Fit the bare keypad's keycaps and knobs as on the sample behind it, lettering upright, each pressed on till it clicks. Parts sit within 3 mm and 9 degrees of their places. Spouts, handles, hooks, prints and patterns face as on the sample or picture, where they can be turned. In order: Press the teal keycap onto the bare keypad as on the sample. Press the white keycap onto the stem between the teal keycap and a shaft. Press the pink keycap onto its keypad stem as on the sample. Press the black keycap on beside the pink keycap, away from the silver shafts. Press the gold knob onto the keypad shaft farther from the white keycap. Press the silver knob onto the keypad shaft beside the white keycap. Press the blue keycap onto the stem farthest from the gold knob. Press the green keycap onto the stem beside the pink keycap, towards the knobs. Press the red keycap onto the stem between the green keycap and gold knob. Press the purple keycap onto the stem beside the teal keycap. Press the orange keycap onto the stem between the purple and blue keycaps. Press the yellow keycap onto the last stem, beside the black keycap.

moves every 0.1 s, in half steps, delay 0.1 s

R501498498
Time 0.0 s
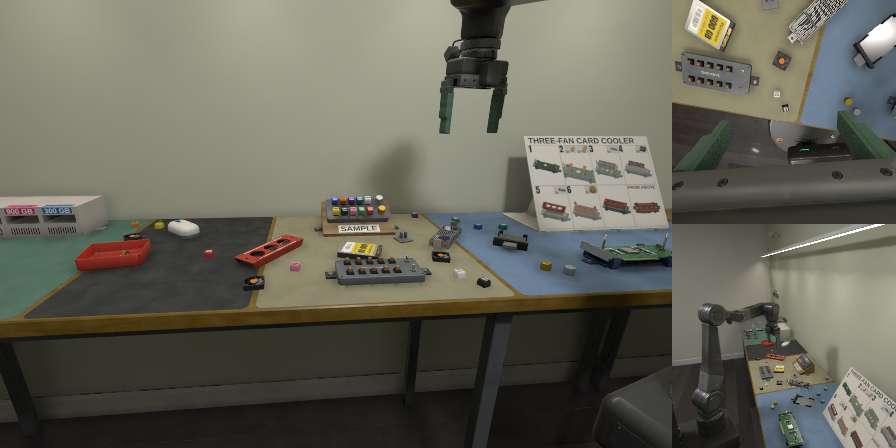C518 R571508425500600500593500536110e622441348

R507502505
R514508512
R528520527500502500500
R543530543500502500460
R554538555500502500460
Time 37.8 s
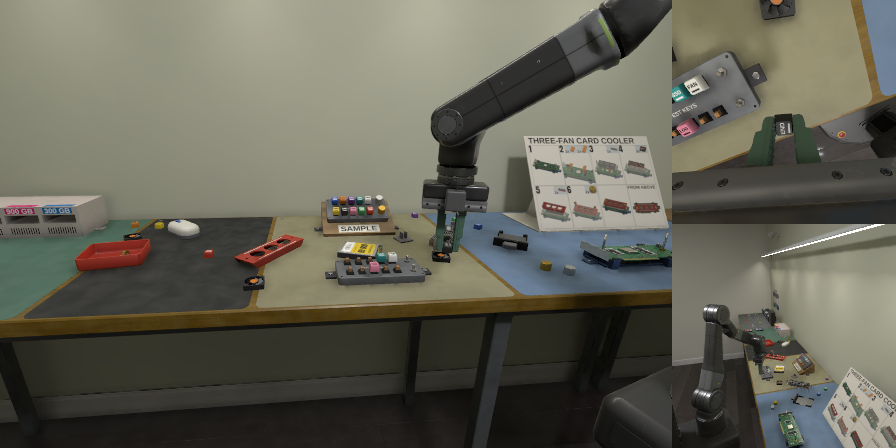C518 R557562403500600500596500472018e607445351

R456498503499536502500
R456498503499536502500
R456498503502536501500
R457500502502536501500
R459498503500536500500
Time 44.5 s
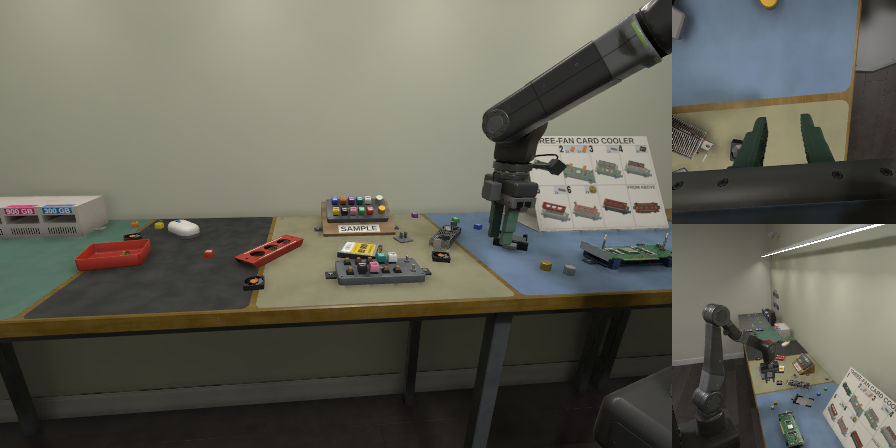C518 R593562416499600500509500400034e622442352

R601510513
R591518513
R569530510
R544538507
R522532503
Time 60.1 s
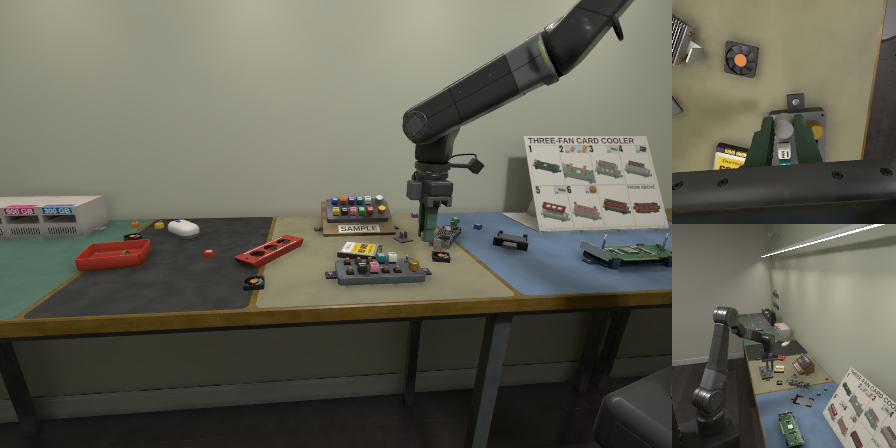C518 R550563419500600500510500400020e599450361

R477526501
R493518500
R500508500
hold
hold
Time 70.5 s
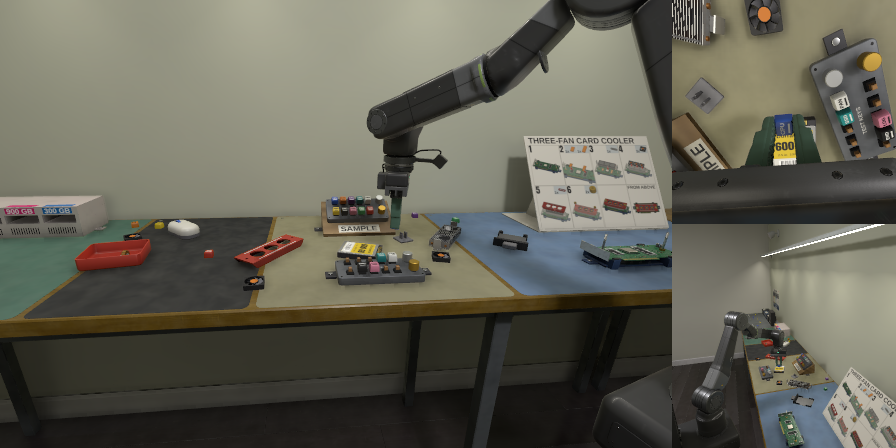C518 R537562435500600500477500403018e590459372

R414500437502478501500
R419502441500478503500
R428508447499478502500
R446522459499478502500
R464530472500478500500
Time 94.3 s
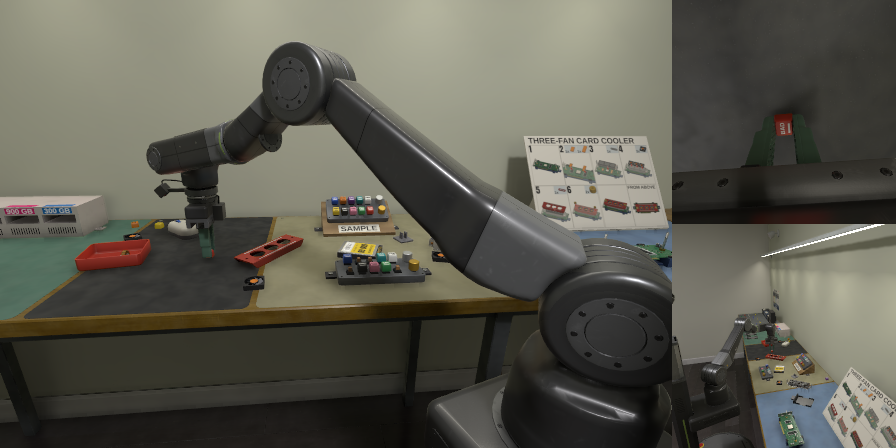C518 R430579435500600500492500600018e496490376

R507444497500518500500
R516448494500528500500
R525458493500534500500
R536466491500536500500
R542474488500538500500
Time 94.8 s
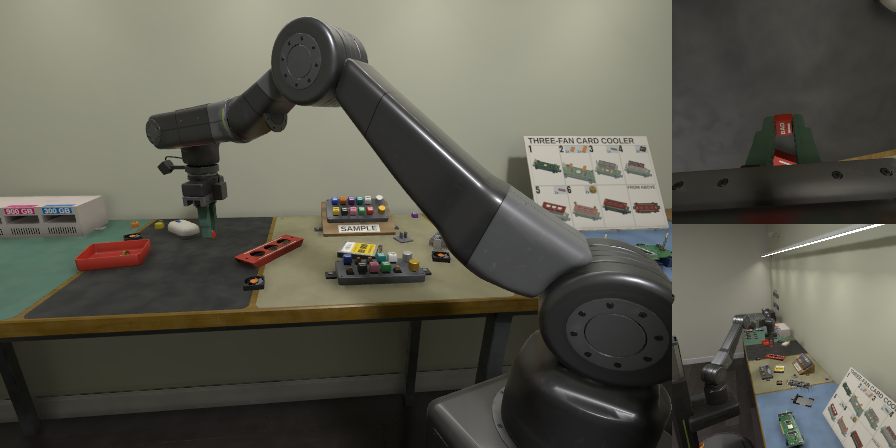C518 R432566434500600500512500599018e500483374

R545482488500538500500
R548488487498536499500
R548492487500536500500
R548496487500538500500
R549498486500538500500
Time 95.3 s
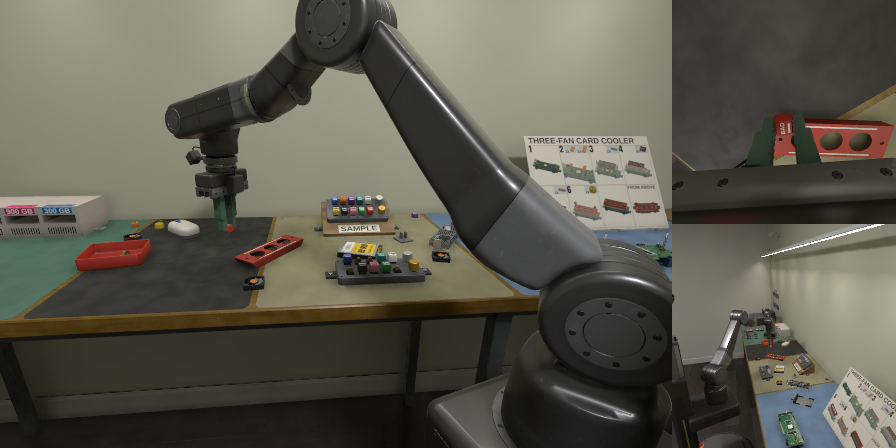C518 R444562431500600500546500589018e509472371

R550498489500536500500
R550498489500536500500
R548498487500538500500
R549498486500538500500
R549498486500536500500
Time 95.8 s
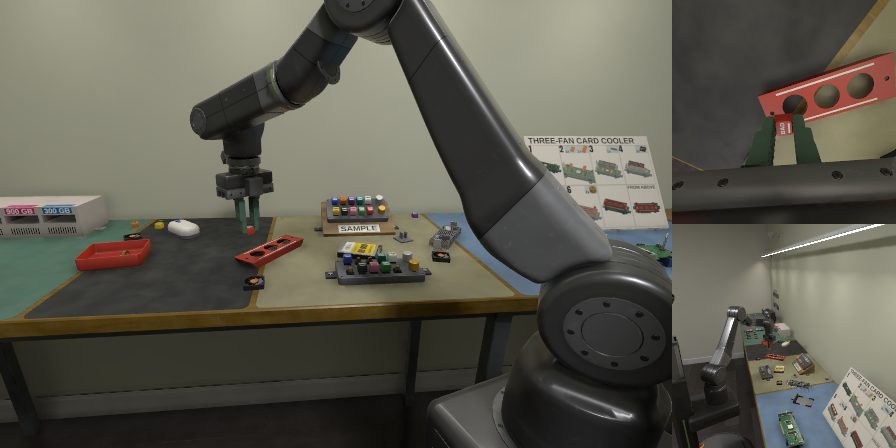C518 R459562427500600500577500564018e519462367

R548498487500536500500
R548496487500536500500
R548498487498536499500
R550498489498538499500
R550498489500538500500
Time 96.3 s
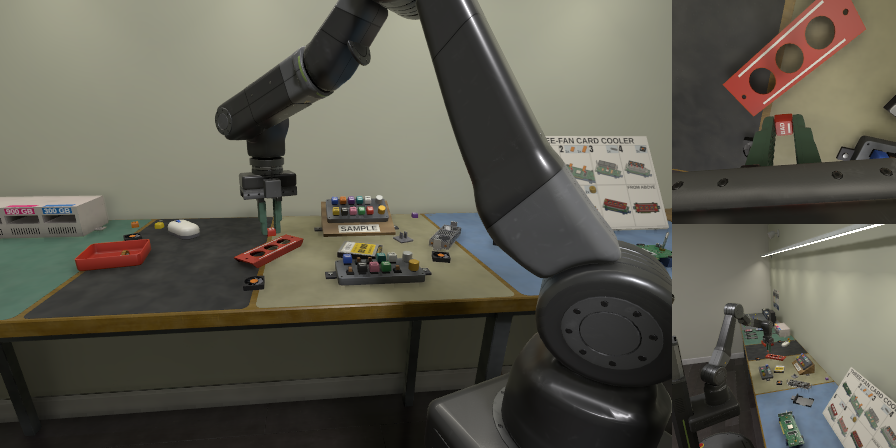C518 R470562424500600500593500537018e525457365

R549498486500536500500
R549498486500536500500
R548498487500538500500
R548498487500538500500
R549498486500536500500
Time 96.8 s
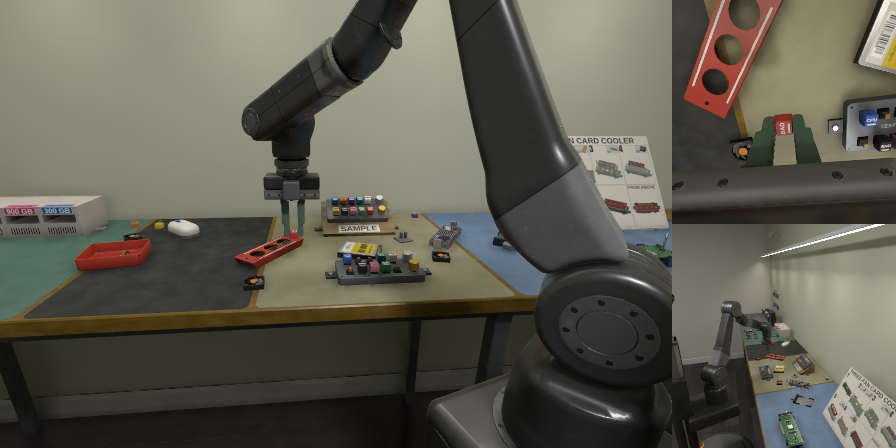C518 R483562421500600500600500502018e533452362

R549498486500536500500
R549498486500538500500
R548498487500538500500
R548498487500536500500
R548500487500536500500
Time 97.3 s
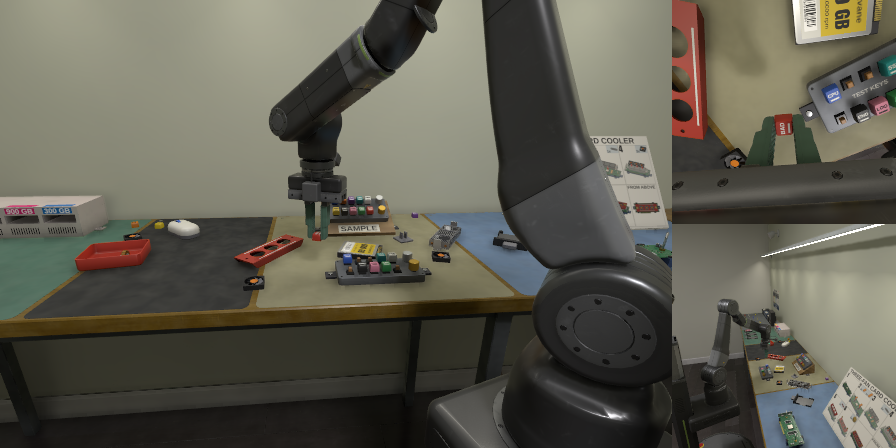C518 R496562418500600500594500466018e541448358

R548498487500536500500
R548498487500536500500
R548498487500538500500
R548500487500538500500
R548500487498536499500
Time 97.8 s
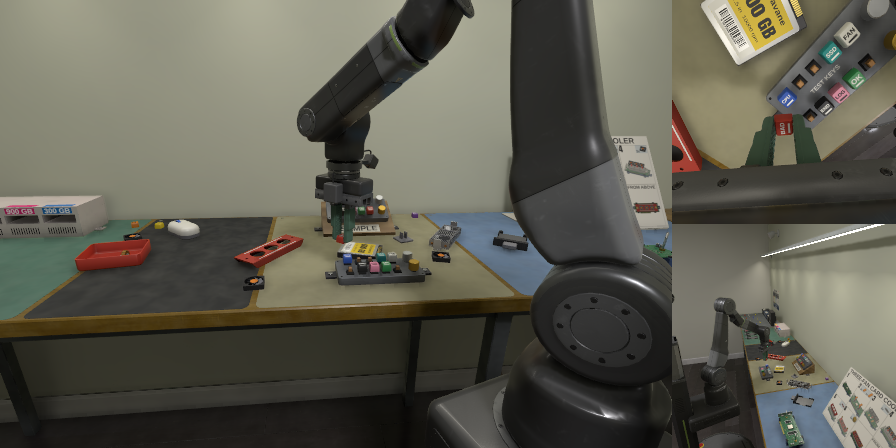C518 R509562414499600500577501436018e549445354

R548498487500536497500
R548498487501536498500
R548500487500538500500
R548500487500538500500
R548502487500536500500
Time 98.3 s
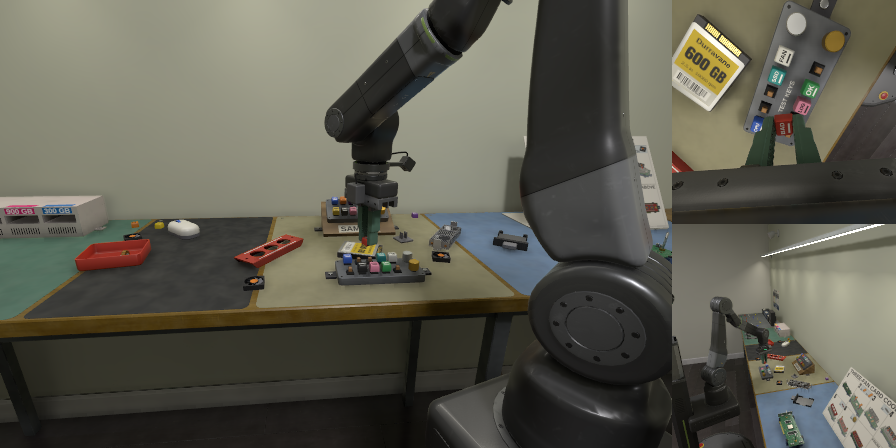C518 R522562411500600500549500413018e556442350

R548506487500536500500
R545514488500536500500
R539518490500536500500
R525520493500526500500
R512518496501516498500
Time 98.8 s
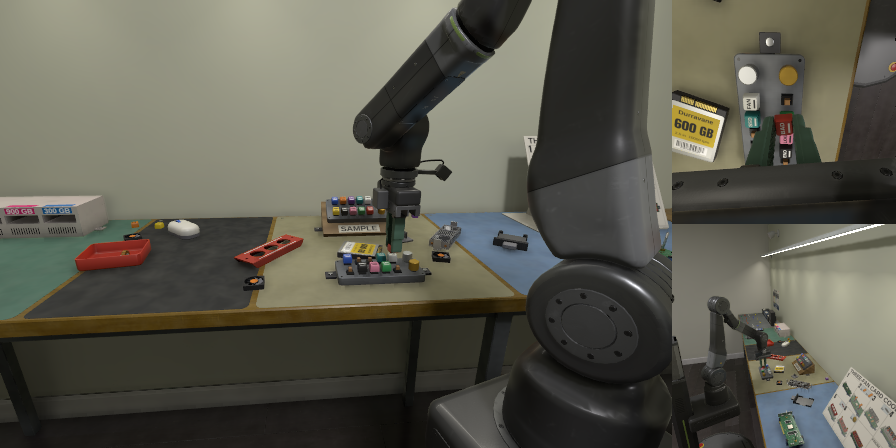C518 R535565408499600500516500401018e561441347

R504510498
R501502498500502500500
hold
hold
hold
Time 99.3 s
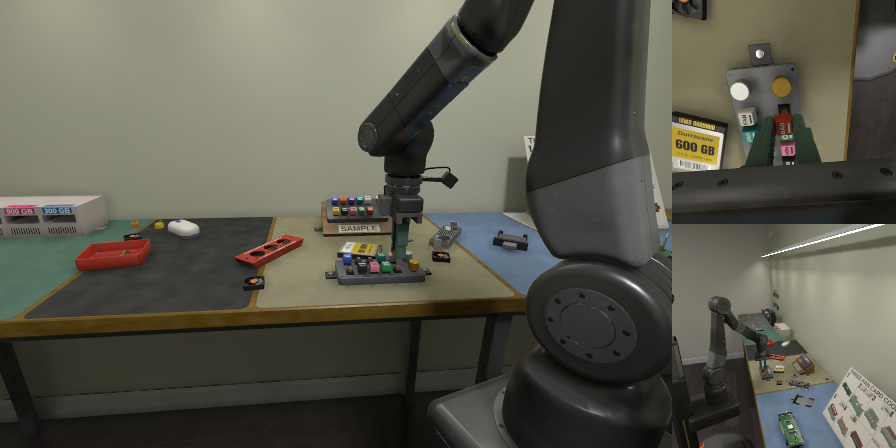C518 R536567408500600500509500400018e560441349

hold
hold
R498500499
hold
R500500500
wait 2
R501506498
R504514498
R504516498
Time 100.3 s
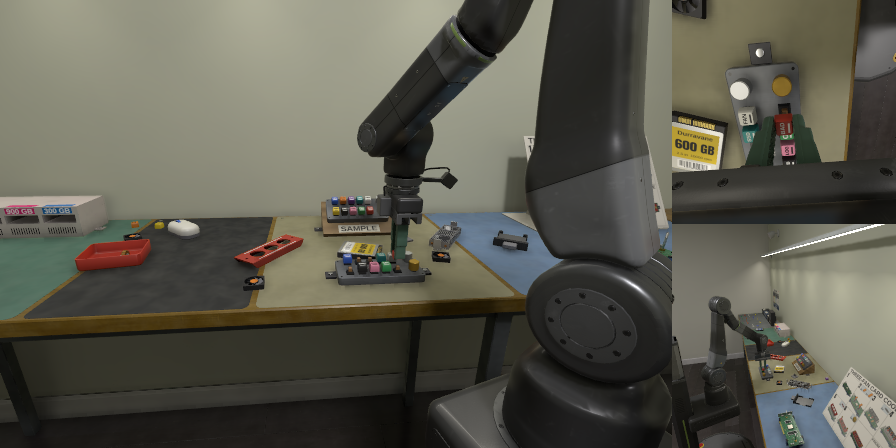C518 R536568408500600500509500400018e560441349

R503516500
R501514498
R500512500
R500510500
R500510500
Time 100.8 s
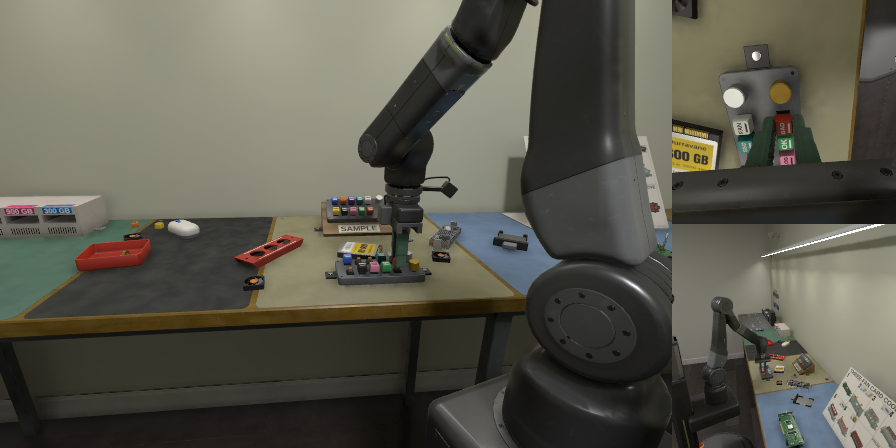C518 R536572407500600500509500400018e558442352

R501514498
R501516498
R501518498
R501520498
hold
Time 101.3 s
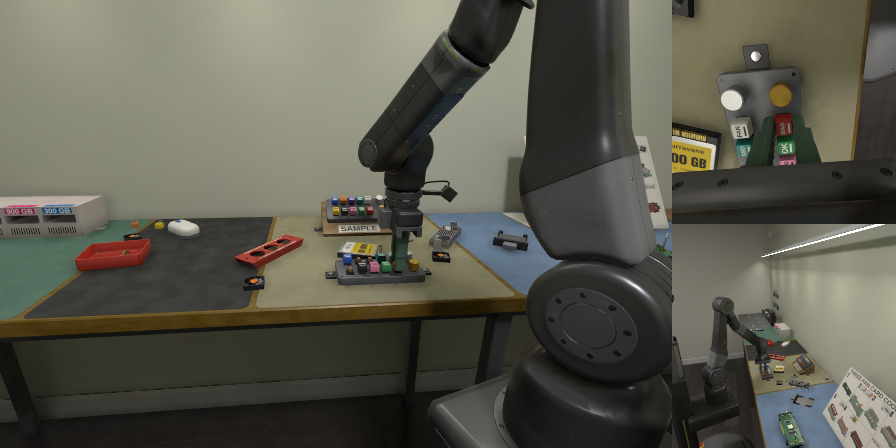C518 R536574407500600500509500400018e557443353

hold
R501510498
R501502498500500500510
R501500498
hold
hold
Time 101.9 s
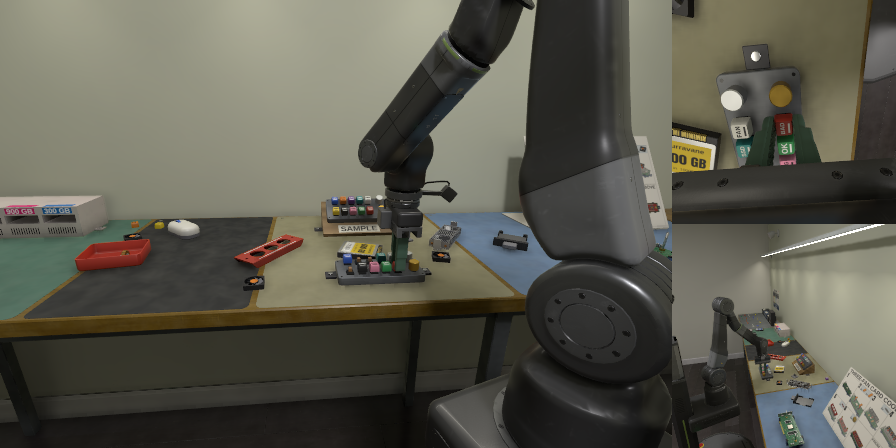C518 R536574407500600500509500400018e557443353

hold
hold
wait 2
R500486500
R502470504500498500500
R508452520500488500500
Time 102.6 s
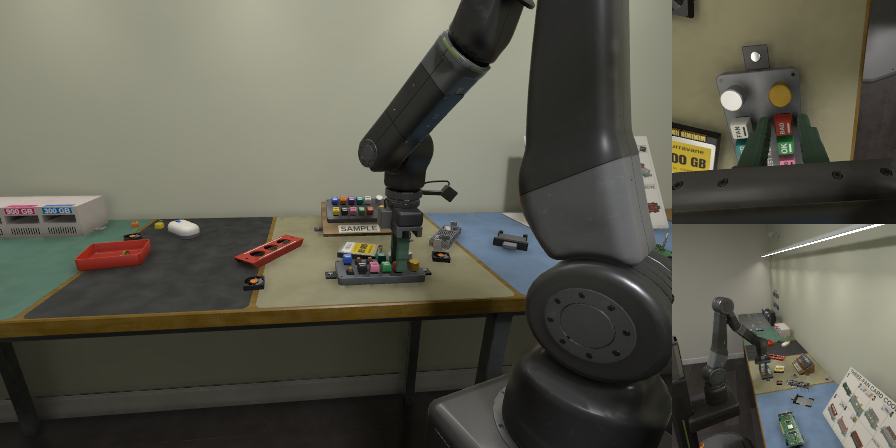C518 R536573407500600500509500400028e557442352

R515442545500478500506
R524458571500470500500
R530480592500466500500
R533494602500464500500
R533498602500464500500
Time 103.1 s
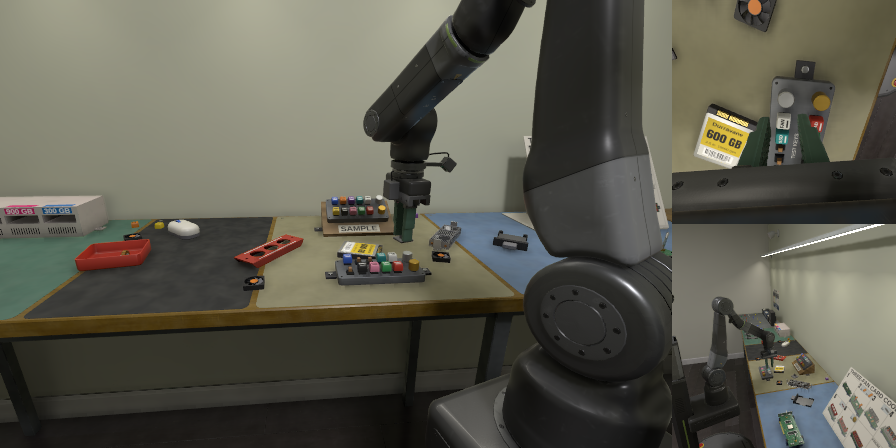C518 R541562422500600500530500405034e560443355

R533500602501464498500
R533500602501464498500
R533500602500464500500
R533500602500464500500
R535500600503464500500
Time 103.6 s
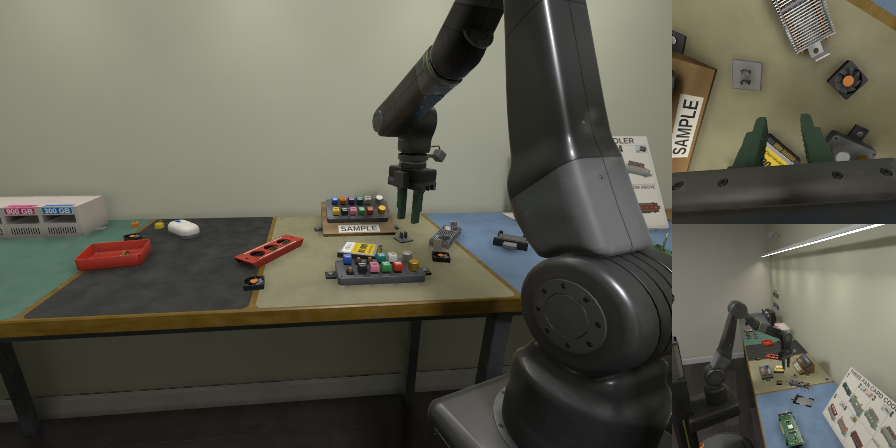C518 R550562451500600499561500421034e559450376

R533498599503464500500
R533498599501464498500
R533500602500464500500
R532500601502464501500
R533498599503464500500
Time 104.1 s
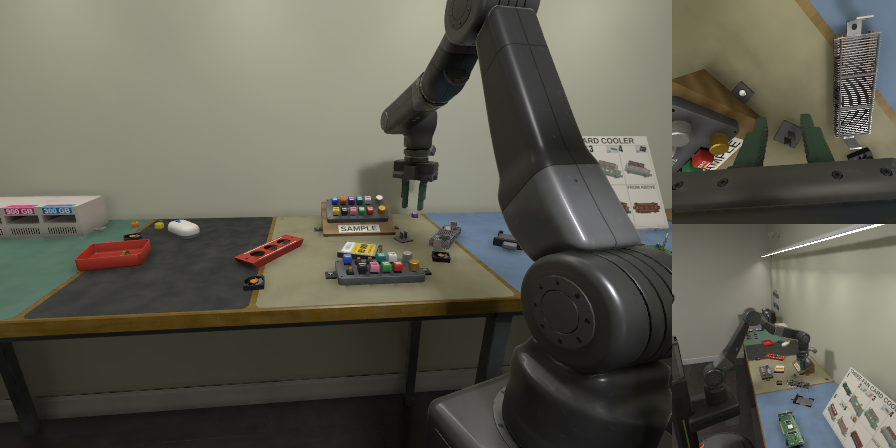C518 R560562479500600499584500446034e561463396

R533500599503464500500
R532504601500464500500
R531512595500464500500
R527522583503464500500
R519530560503464500500
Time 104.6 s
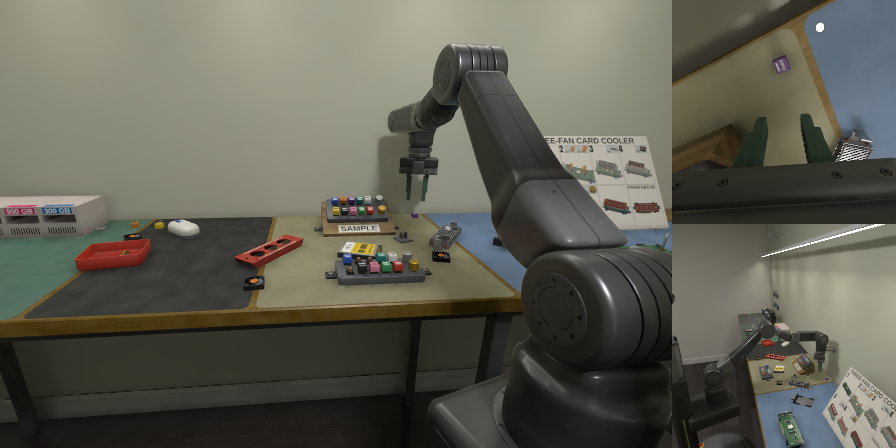C518 R569564509500600499598500481034e564490420

R511536537502466501500
R505530518502474501500
R501520506501484498500
R500508500
hold
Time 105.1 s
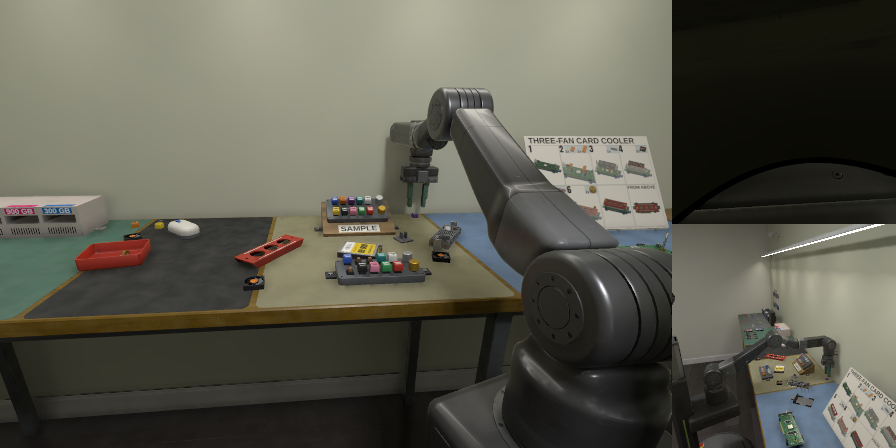C518 R572572517500600499600500505034e565499426

R500498497502500501500
hold
hold
hold
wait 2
R498496496
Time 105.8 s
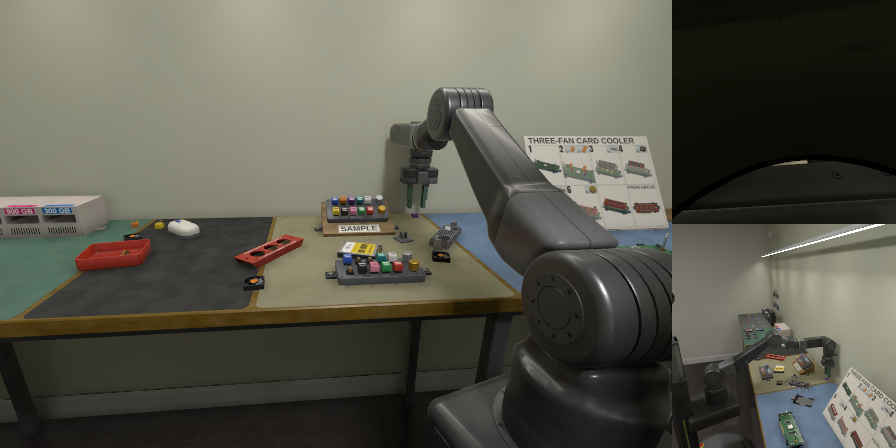C518 R572572517500600500600500505034e565499425

hold
hold
hold
R498510499503500500500
R498522499506500499500
R500526497507500500500
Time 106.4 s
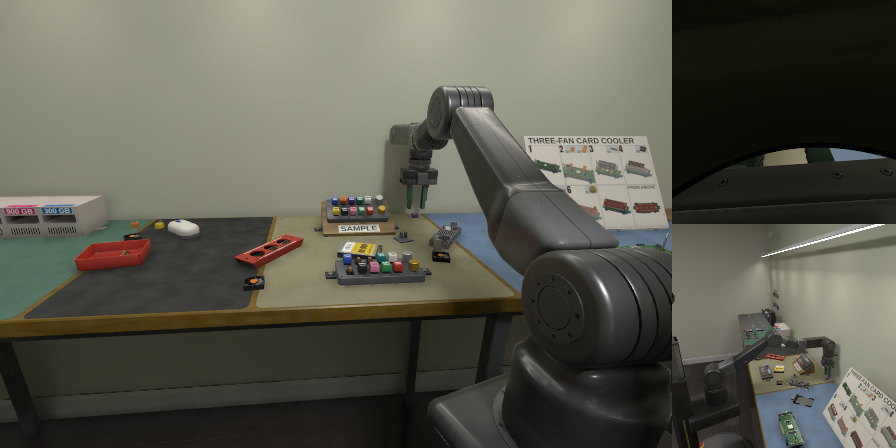C518 R571574517500600501600500505034e565498425

R500524497507498500500
R500518497
R500512497
R500506497
hold
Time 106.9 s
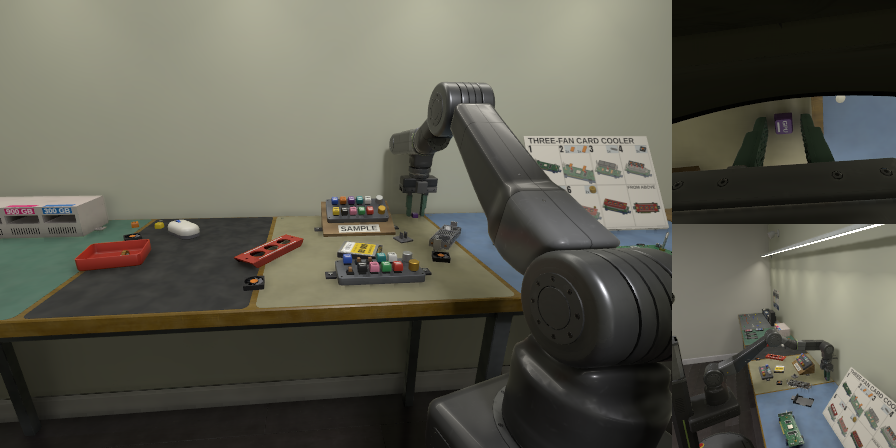C518 R571579517500600505600500506034e565496424

hold
R498498499500500500478
hold
R500498497
hold
hold
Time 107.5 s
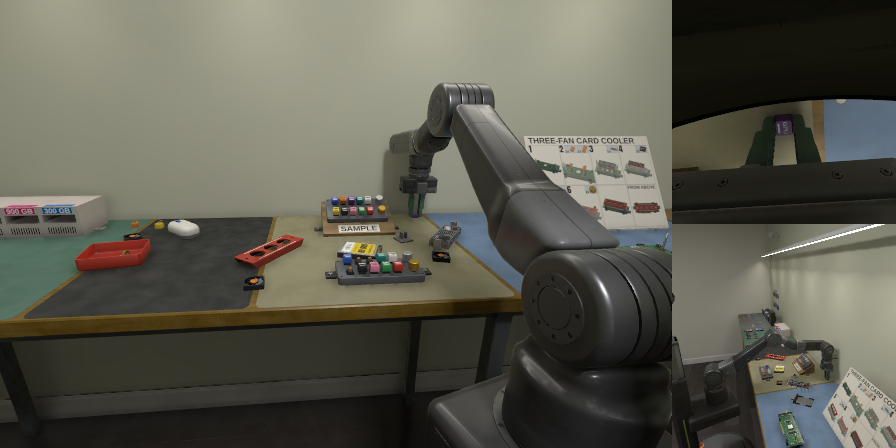C518 R571580517500600505600500506018e565497424

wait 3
R500484497
R500468497
R496444492500494500500
R491428481500484500500
R479430456500474500500
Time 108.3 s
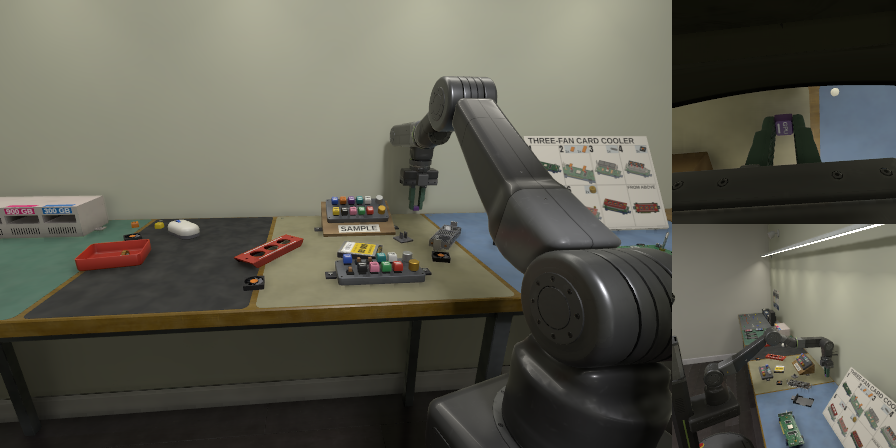C518 R571571516500600505600500510018e565494423

R468448434498468499500
R459470420498466499500
R458488414498466499500
R457496411500464500500
R457498411499464502500
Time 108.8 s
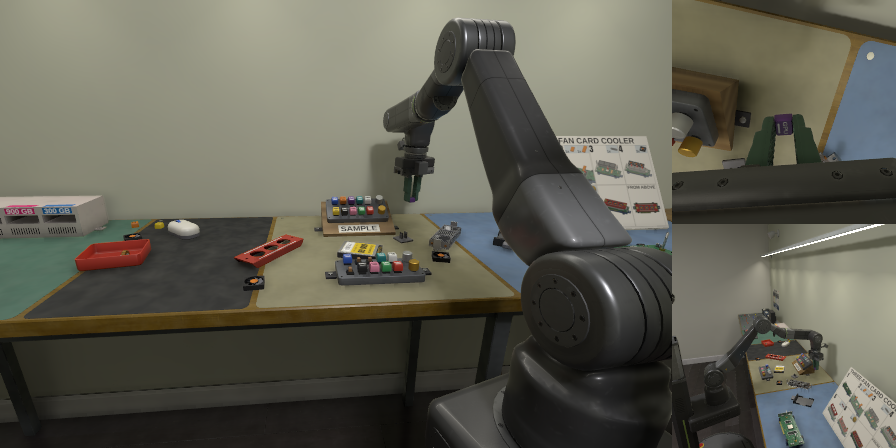C518 R562562497499600504592499540018e562474408

R457498411497466500500
R457498411498466499500
R457498411498464499500
R457498411499464502500
R459498412499466502500
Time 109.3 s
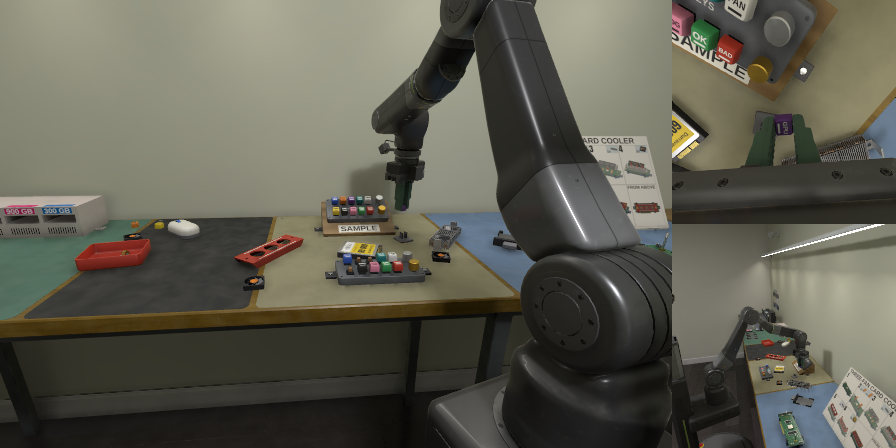C518 R550562473498600503573500568018e558460391

R459498412500466500500
R457498411499466502500
R457498411497464500500
R457498411497464500500
R457498411499466502500
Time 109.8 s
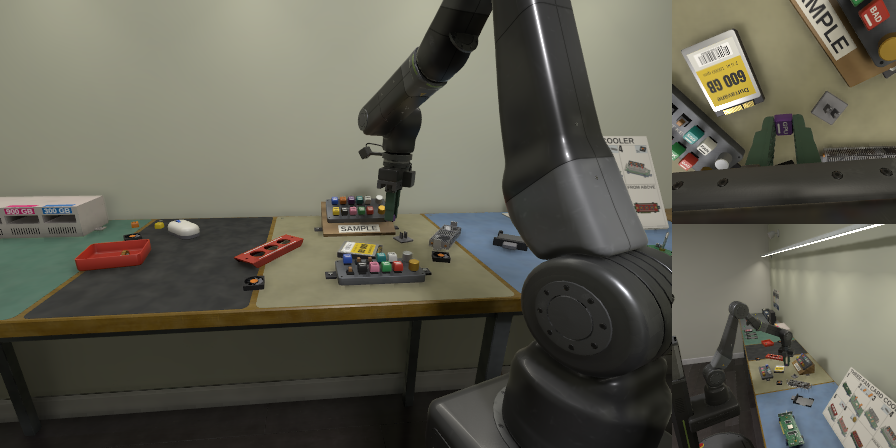C518 R538562449496600501546501589018e555451375

R459498412500466503500
R461500414502464501500
R461506416500464500500
R462512422499466502500
R472520439499466502500
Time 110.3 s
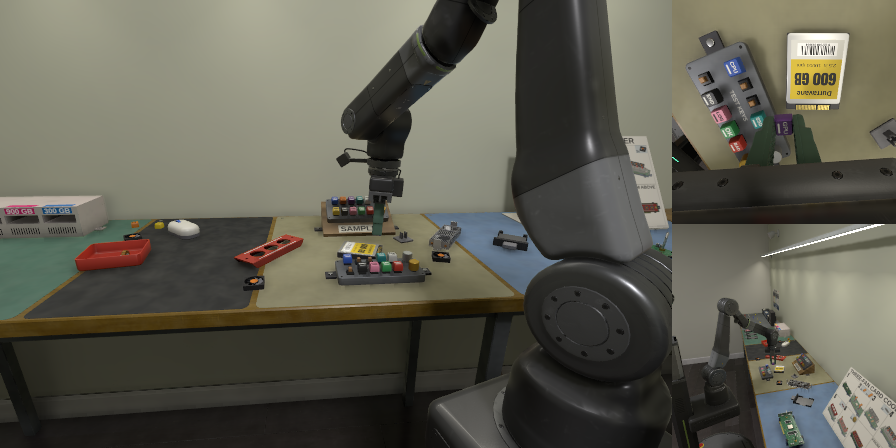C518 R527563425496600500514500599018e555445360

R481528457500466500500
R491526479502474501500
R497520490502484501500
hold
hold
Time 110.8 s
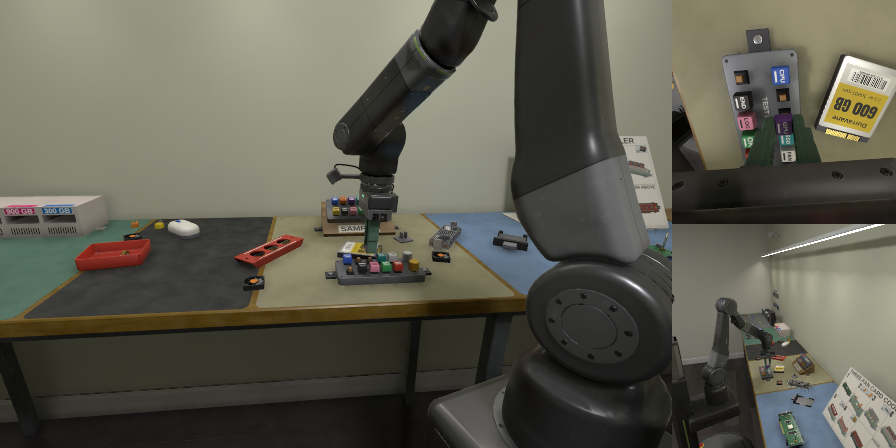C518 R523569417495600500491500600018e553445357

hold
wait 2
R502502501
hold
R503500500
hold
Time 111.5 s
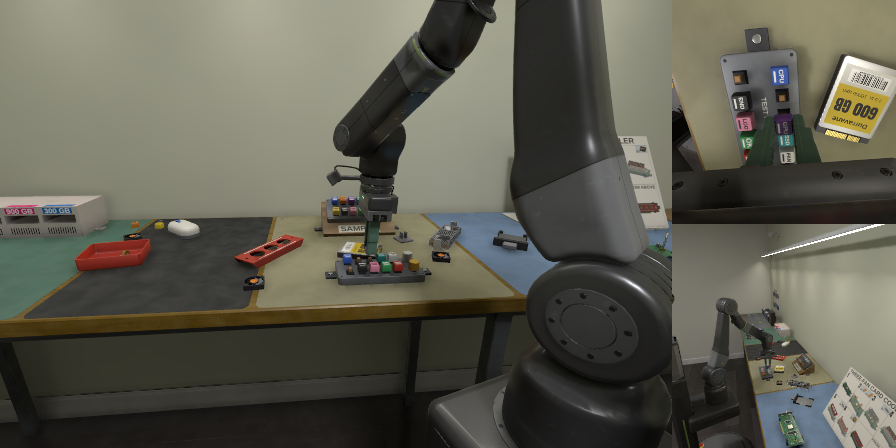C518 R523569417495600500491500600018e552445358

hold
R500506500
R501512498
R501514498
R503512500
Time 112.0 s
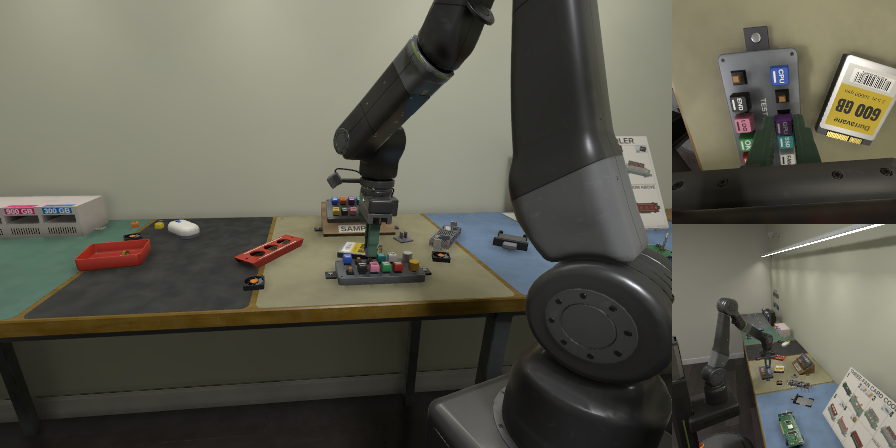C518 R523571417495600500491500600018e552445359

R502510501
R500510500
R501512498
R501516498
R501518498
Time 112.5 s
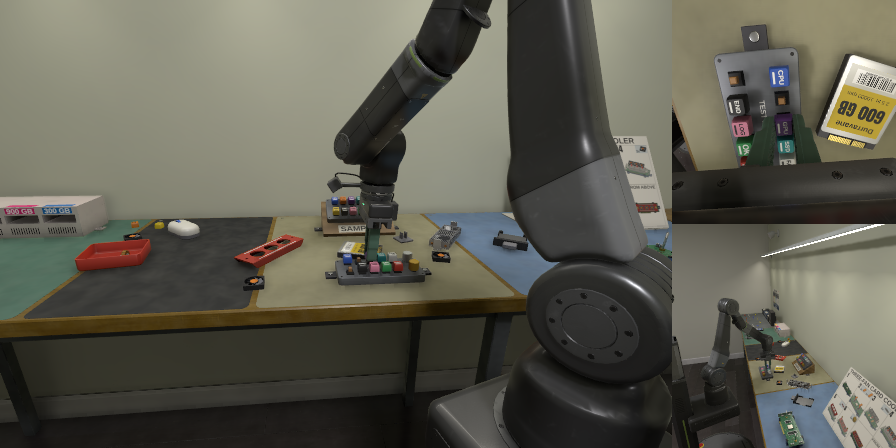C518 R523573417495600500491499600018e551446360

R501520498498500499500
R501518498
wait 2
R501508498
R501502498498500499510
R501500498
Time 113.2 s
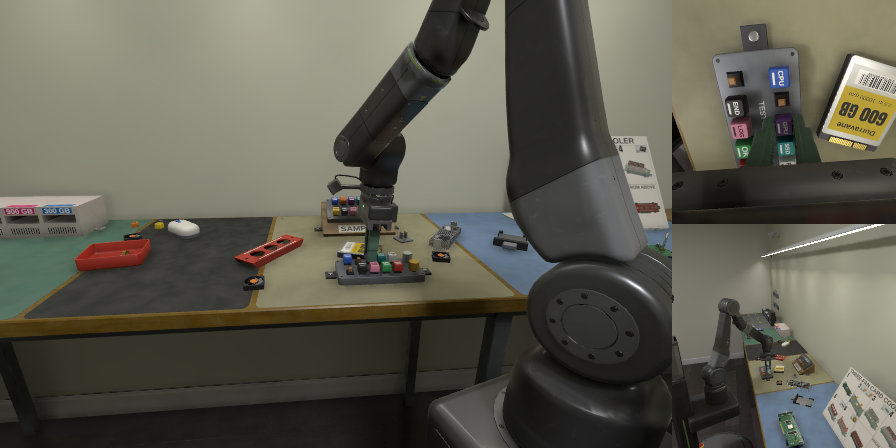C518 R523574417495600500491500600018e550446361

hold
hold
R503494500500500500506
R503474500
R501452498501500498500
